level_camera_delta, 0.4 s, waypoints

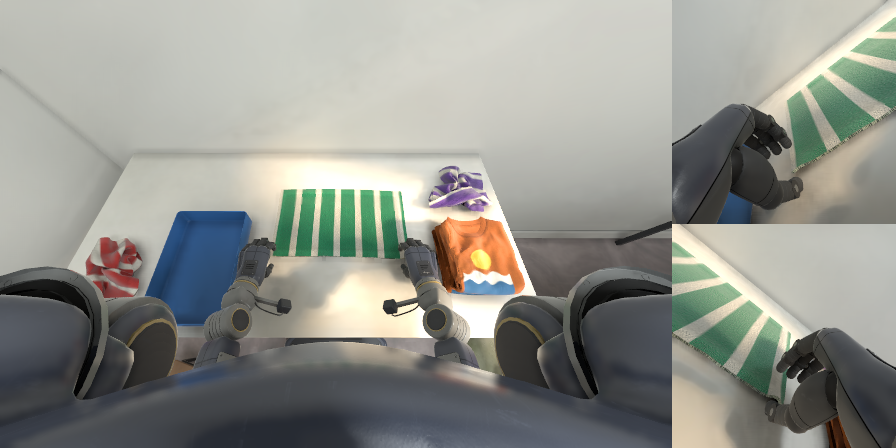R 198 626 222, -1 90 43, -3 -43 90, 36, tips 15 21 125, 21 72 126, 4 73 125, -12 73 121, -27 75 109. L -191 626 223, 2 90 43, -3 43 -90, 36, tips 15 -21 125, 21 -72 125, 4 -72 125, -13 -73 122, -27 -74 109. Base. Head 0 62. Camera 666, 0 88 47, 100 0 0

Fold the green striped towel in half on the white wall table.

R504453559481502501501t500500500i500500500m500500500r500500500l500500500 L507453558481498500499t500500500i500500500m500500500r500500500l500500500 B500500500
